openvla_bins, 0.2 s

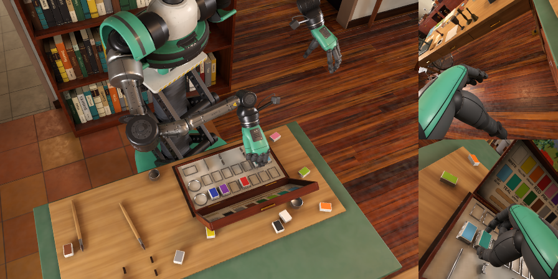R 160 67 1255, -3 63 78, 38 73 -57, 17, tips 16 24 124, 16 67 126, 6 45 63, -11 43 55, -22 42 50. L 407 -286 1397, 1 62 79, -73 -54 43, 96, tips 15 12 123, 21 -106 124, 4 -106 125, -13 -107 122, -28 -104 102. Base. Camera 1075, 0 -61 -79

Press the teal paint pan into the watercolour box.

129 129 130 128 128 128 5 128 128 128 128 128 128 128 128 128 128 128 128 128 128 128 128 128 128 128 128 128 255 128 128 128 128 128 128 128 128 128 128 128 128 128 128 128 128 128 128
